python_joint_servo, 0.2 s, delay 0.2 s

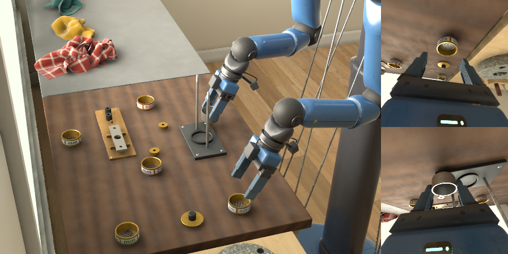R joints -26 -22 126 -12 -80 27, 373 -128 63, 45 -2 -89, 3 100 -1, 57. L joints 11 -18 125 6 -80 -12, 419 261 79, 47 -1 -88, 2 100 0, 80. Torso joints 788. Base. Camera 914 1334 1028, -26 -79 -55, -95 31 0
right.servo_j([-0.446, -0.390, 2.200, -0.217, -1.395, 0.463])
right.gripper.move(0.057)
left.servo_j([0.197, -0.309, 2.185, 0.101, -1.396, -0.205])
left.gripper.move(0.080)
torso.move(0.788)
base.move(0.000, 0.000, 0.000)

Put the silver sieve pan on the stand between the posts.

right.servo_j([-0.667, -0.281, 2.121, -0.304, -1.459, 0.663])
right.gripper.move(0.047)
left.servo_j([0.196, -0.310, 2.186, 0.101, -1.396, -0.205])
